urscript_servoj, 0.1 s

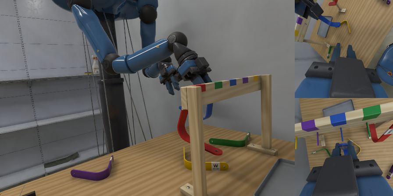R joints -19 22 82 -13 -72 22, 669 -59 1004, 57 -2 -82, -4 -100 0, 25. L joints -24 -20 124 8 -55 -62, 429 34 1006, 63 -41 -66, -77 -25 -59, 24. Torso joints 804. Base. Camera 978 -547 1078, -78 61 -12, 62 78 -9
servoj([-0.3370, 0.3920, 1.4233, -0.2208, -1.2537, 0.3885]) # right
rq_move(188) # right
servoj([-0.4136, -0.3563, 2.1612, 0.1424, -0.9628, -1.0854]) # left
rq_move(190) # left
set_torso([0.804])
set_base([0.000, 0.000, 0.0000])

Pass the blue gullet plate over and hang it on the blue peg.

servoj([-0.3350, 0.3968, 1.4111, -0.2201, -1.2379, 0.3904]) # right
rq_move(255) # right
set_base([0.000, 0.000, 0.0001])
